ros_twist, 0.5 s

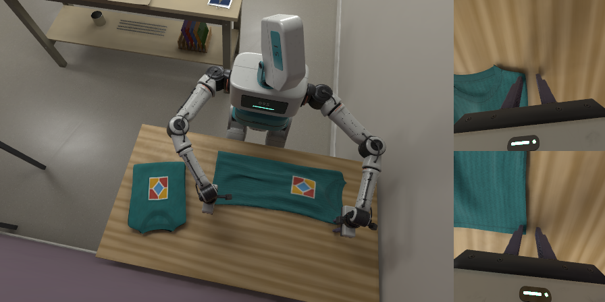R 569 -152 25, 0 0 -100, 100 3 0, 32. L 539 459 25, 0 0 -100, 100 3 0, 36. Base. Camera 824 -18 1384, -38 -8 -92, -21 98 0

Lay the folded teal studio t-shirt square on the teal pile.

right_twist: {linear: {x: 0.003, y: 0.000, z: 0.026}, angular: {x: 0.00, y: 0.00, z: 0.00}}
right_gripper: {position: 0.036}
left_twist: {linear: {x: 0.002, y: 0.000, z: 0.025}, angular: {x: 0.00, y: 0.00, z: 0.00}}
left_gripper: {position: 0.036}
cmd_vel: {linear: {x: 0.000, y: 0.000}, angular: {z: 0.000}}
